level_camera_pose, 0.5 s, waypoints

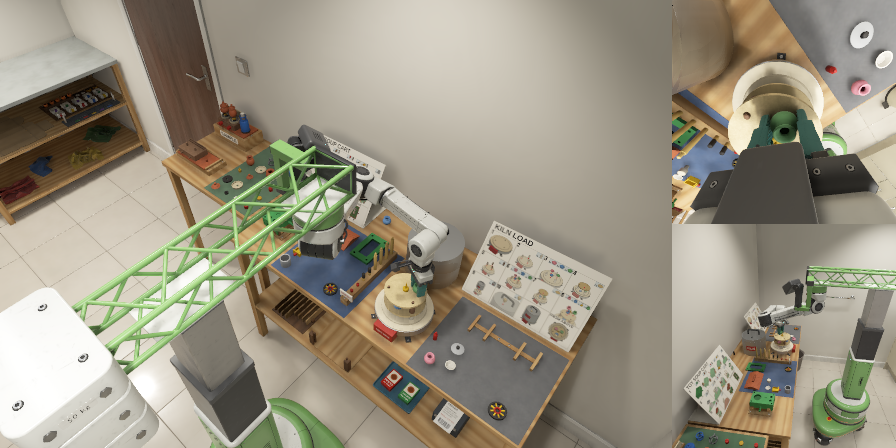R 233 1337 1009, 0 100 0, 31 0 -95, 37. Base. Camera 2305, -3 71 71, 100 4 0
R558834502500600500531500405037 B500500500

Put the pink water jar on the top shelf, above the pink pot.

R558832502500600500531500405052
